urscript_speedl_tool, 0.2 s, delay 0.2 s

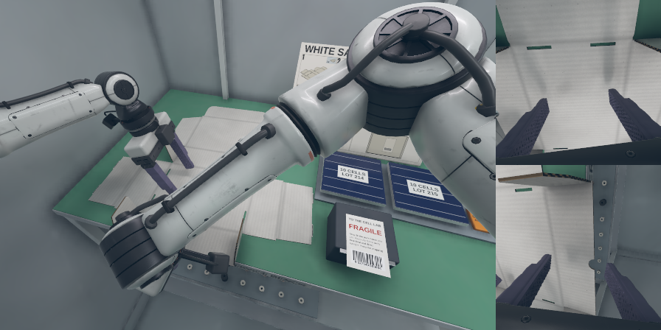R -141 470 199, -11 91 41, -40 34 -85, 85. L -174 465 371, 29 95 -8, 12 5 99, 95. Base. Head 0 48. Camera 1372, 0 74 67, 100 0 0

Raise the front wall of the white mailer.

speedl(in_tool([0.002, -0.001, 0.001, 0.01, 0.00, -0.02]), a=5) # right
rq_move(86) # right
speedl(in_tool([0.000, 0.000, 0.000, 0.00, 0.00, 0.00]), a=5) # left
rq_move(66) # left
set_base([0.000, 0.000, 0.00])
set_head([0.00, 0.00])
